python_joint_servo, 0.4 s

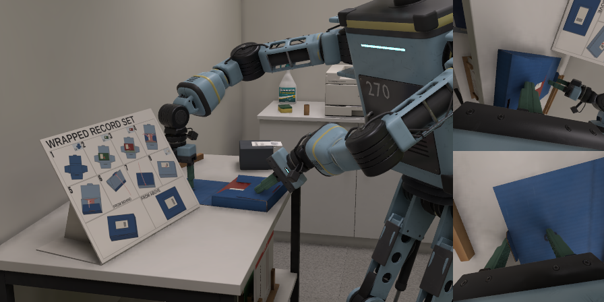R joints 95 49 -107 66 95 -64 -28, 532 -430 14, -3 2 -100, -70 72 3, 71. L joints 76 0 -106 97 6 -61 -12, 380 -189 45, 56 -55 -62, 43 -45 78, 0. Torso joints 477. Base. Camera 1131 1269 564, -40 -89 -24, -91 41 -1
right.servo_j([1.655, 0.859, -1.874, 1.150, 1.664, -1.119, -0.490])
right.gripper.move(0.071)
left.servo_j([1.331, -0.006, -1.850, 1.698, 0.109, -1.059, -0.212])
left.gripper.move(0.000)
torso.move(0.477)
base.move(0.000, 0.000, 0.000)

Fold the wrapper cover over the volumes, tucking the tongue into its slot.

right.servo_j([1.672, 0.861, -1.874, 1.147, 1.699, -1.153, -0.511])
right.gripper.move(0.070)
left.servo_j([1.327, -0.012, -1.856, 1.677, 0.120, -1.048, -0.216])
